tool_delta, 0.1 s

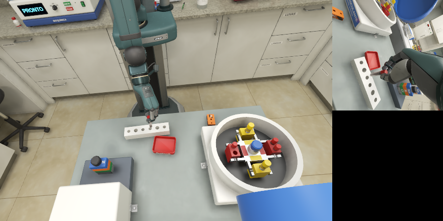R -113 537 373, -24 96 -13, 50 0 -87, 9, tips 16 34 124, 24 58 126, 7 58 126. Base. Camera 669, -7 80 60, 100 8 0

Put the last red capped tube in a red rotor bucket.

R510536458498500493491t500506498i499497499m500497499 B500500500
